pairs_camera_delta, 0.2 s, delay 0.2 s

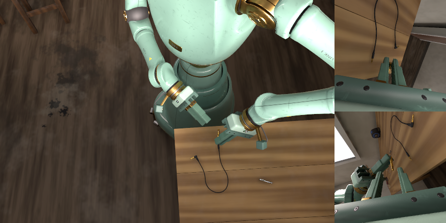R 124 29 1080, 69 73 -2, -20 21 96, 34. L 176 97 1070, -57 53 63, -80 -20 -56, 8. Camera 1091, -6 -43 -90

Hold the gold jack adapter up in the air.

R: position x=+10 y=+9 z=-1 rotation rx=+0.1 ry=+0.3 rz=+0.1 | L: position x=-14 y=-5 z=-2 rotation rx=+1.0 ry=-2.4 rz=+1.1 grip=-8
